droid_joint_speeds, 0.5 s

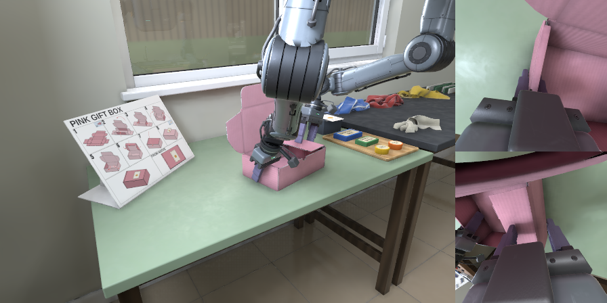R joints -5 -5 7 81 -54 -71 43, 355 -116 86, -1 35 -94, 2 -94 -35, 64. L joints -3 19 -51 79 15 -48 44, 351 128 22, 40 2 -92, 5 -100 0, 14. Torso joints 658. Base. Camera -254 688 446, 75 -54 -37, -60 -80 -6

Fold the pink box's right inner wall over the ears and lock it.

[0.02, 0.18, -0.49, -0.06, 0.51, 0.08, 0.00, 0.54, 0.00, 0.00, 0.00, 0.00, 0.00, 0.00, 0.00, 0.89, 0.000, 0.000, 0.000, 0.000]
